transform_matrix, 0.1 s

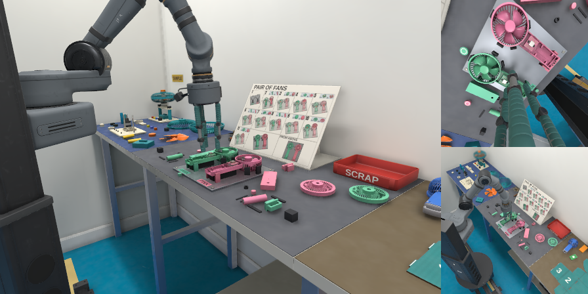R 386 -289 84, 2 -4 -100, -69 -73 2, 42. Base. Camera -408 -688 319, 88 40 -26, 40 -91 -3
matrix: 0.727 -0.686 0.020 0.386 -0.685 -0.728 -0.040 -0.289 0.042 0.015 -0.999 0.084; gripper: 0.042
base: 0.000 0.000 0.000

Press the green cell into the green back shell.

matrix: 0.768 -0.640 0.015 0.404 -0.640 -0.768 -0.023 -0.236 0.026 0.008 -1.000 0.083
